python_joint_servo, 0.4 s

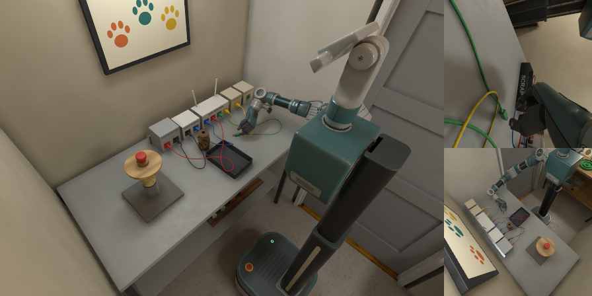R joints 35 40 -35 65 106 -89 -156, 537 -191 43, 42 58 -70, -81 59 1, 13, tips 15 27 125, 15 67 125, 6 43 74, -10 40 66, -21 39 60. Torso joints 767. Base. Camera -91 598 961, 48 -49 -73, -70 -71 2
arm.servo_j([0.616, 0.705, -0.610, 1.135, 1.851, -1.560, -2.727])
arm.gripper.move(0.013)
arm.move_thumb(0.015, 0.027, 0.125)
arm.move_index(0.015, 0.067, 0.125)
arm.move_middle(0.006, 0.043, 0.074)
arm.move_ring(-0.010, 0.040, 0.066)
arm.move_little(-0.021, 0.039, 0.060)
torso.move(0.767)
base.move(0.000, 0.000, 0.000)

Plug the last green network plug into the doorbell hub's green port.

arm.servo_j([0.625, 0.690, -0.615, 1.096, 1.842, -1.562, -2.750])
arm.gripper.move(0.014)
arm.move_thumb(0.015, 0.027, 0.124)
arm.move_index(0.015, 0.068, 0.125)
arm.move_middle(0.006, 0.044, 0.073)
arm.move_little(-0.021, 0.039, 0.059)
